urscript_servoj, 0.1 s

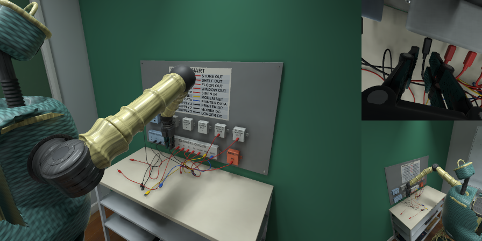R joints 114 9 40 86 -62 -47 57, 839 15 131, 12 1 -99, 0 -100 -1, 22. Torso joints 708. Camera -180 -747 766, 79 52 -34, 54 -84 -2
servoj([1.9977, 0.1543, 0.6986, 1.4981, -1.0741, -0.8230, 1.0033])
rq_move(205)
set_torso([0.708])

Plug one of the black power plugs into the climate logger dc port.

servoj([2.0549, 0.1683, 0.6927, 1.6103, -1.0983, -0.8058, 1.0547])
set_torso([0.709])
